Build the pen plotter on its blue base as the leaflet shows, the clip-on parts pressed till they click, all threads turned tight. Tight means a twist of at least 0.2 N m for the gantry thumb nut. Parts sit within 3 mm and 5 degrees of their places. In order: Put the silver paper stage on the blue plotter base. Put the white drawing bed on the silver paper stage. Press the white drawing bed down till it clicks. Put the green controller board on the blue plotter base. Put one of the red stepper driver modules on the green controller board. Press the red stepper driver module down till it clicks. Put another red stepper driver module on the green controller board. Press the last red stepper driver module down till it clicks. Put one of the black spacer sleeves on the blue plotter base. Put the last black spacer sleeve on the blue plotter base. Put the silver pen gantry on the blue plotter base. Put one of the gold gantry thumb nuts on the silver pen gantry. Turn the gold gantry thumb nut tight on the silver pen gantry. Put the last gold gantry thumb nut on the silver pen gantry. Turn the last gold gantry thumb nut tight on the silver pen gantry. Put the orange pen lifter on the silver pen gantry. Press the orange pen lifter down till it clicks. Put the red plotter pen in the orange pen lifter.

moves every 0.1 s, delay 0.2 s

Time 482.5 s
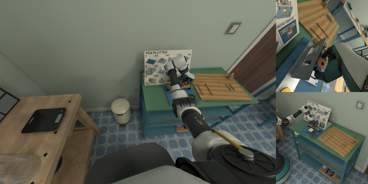C550 R592635383500599485599502510027t515518625i515573625m507545563r490543556l478542551e554602309 E485548

hold
Rt501512498i502488498
R499498499t500504500i500496500
Rt500499500i500501500
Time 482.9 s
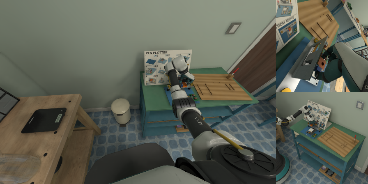C550 R592636383500599485599502510027t514518625i515573625m507545563r490543556l478542551e554602309 E485548

Rt500497500i500503500
Rt500495500i500505500
Rt500493500i500508500m500499505r500498503l501498502
Rt501496500i500506500m500498507r500497504l500499503
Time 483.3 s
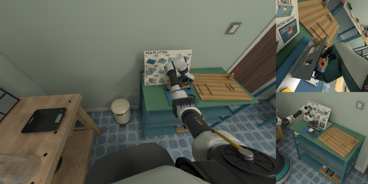C550 R592636383500599485599502510030t514516625i515575626m507545563r490543556l478542551e554602309 E485548

Rt500499500i500503500m500499508r500499505l501498506
Rm500500506r500499503l500500504
Rt500501500m500500505r500500502l500500502
R500496499r500500502l500500502
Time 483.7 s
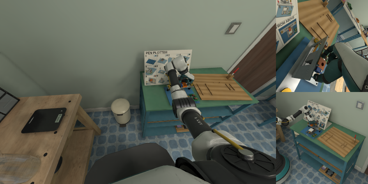C550 R592636383500599485599502510038t515510625i515582626m507544569r490541560l478540554e554602309 E485548

R501489499502500500500r500500502
R504483501504500501500r500500502
R511485504510500501500r500500502l501500501
R518489506515500501500r500500502
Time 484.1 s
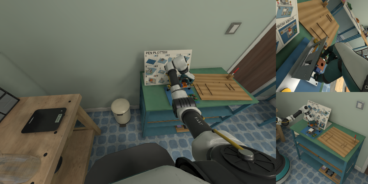C550 R593634383500599486599502510037t515511625i515582626m507544574r490541563l478540558e555602309 E485548

R520493506517500501500r500500502l501500501
R518495506516500501500l500499501
R510502504510500500500
R503508501504500500500
